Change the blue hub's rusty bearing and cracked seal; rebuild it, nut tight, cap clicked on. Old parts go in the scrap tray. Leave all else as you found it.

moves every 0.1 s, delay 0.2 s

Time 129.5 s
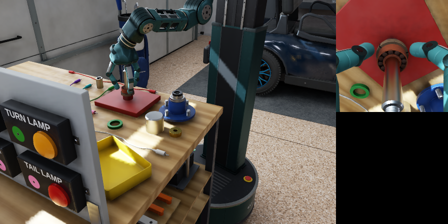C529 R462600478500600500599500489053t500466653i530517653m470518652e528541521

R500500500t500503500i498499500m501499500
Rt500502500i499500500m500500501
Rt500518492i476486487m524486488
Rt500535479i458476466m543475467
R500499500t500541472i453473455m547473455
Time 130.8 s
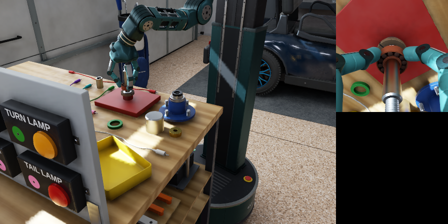C529 R462597478500600500599500489035t500475651i522513651m477513651e528541521

hold
R500485500
R500472500
R500463500
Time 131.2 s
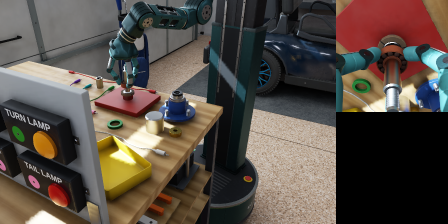C529 R462595478500600500599500489035t500475651i522513651m477513651e528541521

R501460500
R501459500
R500461499
R501471492500498501500
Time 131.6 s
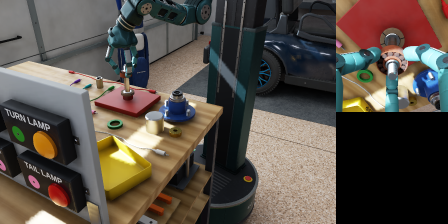C529 R462585478500600500599500489035t500475651i522513651m477513651e527541520

R501486482499495502500
R501493466497491503500
R501494453496487505500
R501495446496485506500
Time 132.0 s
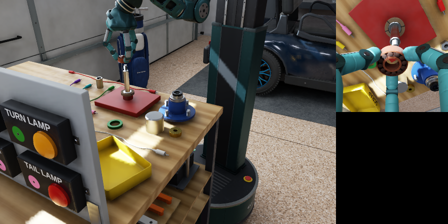C529 R462570474498600499600502492035t500475651i522513650m477513651e524539516

R501496445495485506500
R501497444494485506500
R501498445494485507500
R500499445494485507500
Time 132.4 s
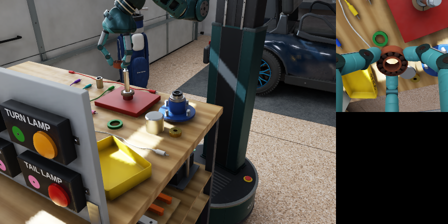C529 R462568453491599492599510512035t500475651i522513650m477513651e523536508

R500499445495485507500
R500499445495485507500
R501500444494485507500
R501501445494485506500
